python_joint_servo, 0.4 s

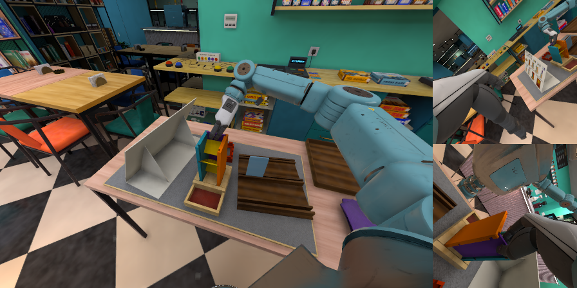R joints 97 50 -82 77 133 -87 -111, 522 -228 989, 23 31 -92, -67 74 8, 0, tips 15 38 124, 20 52 125, 4 54 125. L joints 135 36 -58 19 89 -112 -46, 540 412 1304, 4 -10 -99, -70 71 -10, 96, tips 15 12 123, 21 -106 124, 4 -106 125. Torso joints 254. Base. Head -28 42. Camera 163 -39 1315, 66 -35 -67, -47 -88 0
right.servo_j([1.693, 0.875, -1.439, 1.340, 2.318, -1.519, -1.944])
right.gripper.move(0.000)
right.move_thumb(0.015, 0.038, 0.124)
right.move_index(0.020, 0.052, 0.125)
right.move_middle(0.004, 0.054, 0.125)
left.servo_j([2.357, 0.634, -1.006, 0.338, 1.549, -1.946, -0.806])
left.gripper.move(0.096)
left.move_thumb(0.015, 0.012, 0.123)
left.move_index(0.021, -0.106, 0.124)
left.move_middle(0.004, -0.106, 0.125)
torso.move(0.254)
base.move(0.000, 0.000, 0.000)
head.move(-0.489, 0.734)

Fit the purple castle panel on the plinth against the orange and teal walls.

right.servo_j([1.690, 0.875, -1.438, 1.341, 2.316, -1.517, -1.945])
right.gripper.move(0.006)
right.move_thumb(0.015, 0.035, 0.124)
right.move_index(0.020, 0.055, 0.126)
right.move_middle(0.004, 0.057, 0.125)
